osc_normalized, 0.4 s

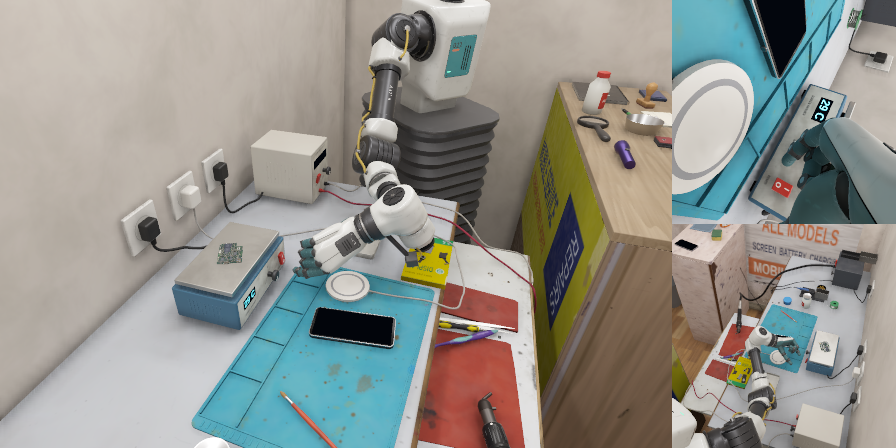R 398 -599 132, -79 -30 -53, 45 -87 -18, 44, tips 15 4 125, 15 83 126, 6 43 74, -10 40 66, -21 39 60. Camera 1041 -865 676, -74 38 -55, 45 89 1

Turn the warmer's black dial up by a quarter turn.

[0.066, -0.145, 0.011, 0.182, 0.316, 0.228, 0.46, 0.001, 0.085, 0.001, 0.000, -0.042, 0.000, 0.000, 0.000, 0.000, 0.000, 0.000, 0.000, 0.000, 0.000, 0.000]
